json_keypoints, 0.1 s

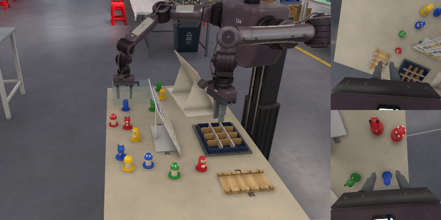R 572 -313 114, 0 -1 -100, 94 -35 1, 56. L 436 383 313, 0 -1 -100, 5 -100 1, 20. Base. Camera 1019 1199 840, -37 -81 -46, -91 40 3
{"right": {"points": [571.3, -311.8, 234.3, 536.2, -299.2, 114.0, 607.3, -325.9, 114.5]}, "left": {"points": [436.6, 383.6, 432.6, 437.2, 362.8, 312.7, 435.2, 402.9, 312.4]}, "base": [0.0, 0.0, 0.000]}

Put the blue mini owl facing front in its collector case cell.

{"right": {"points": [560.2, -347.6, 240.0, 522.0, -346.1, 120.1, 597.9, -348.5, 119.9]}, "left": {"points": [436.9, 382.4, 432.9, 437.5, 361.8, 313.0, 435.5, 402.0, 312.8]}, "base": [0.0, 0.1, 0.000]}
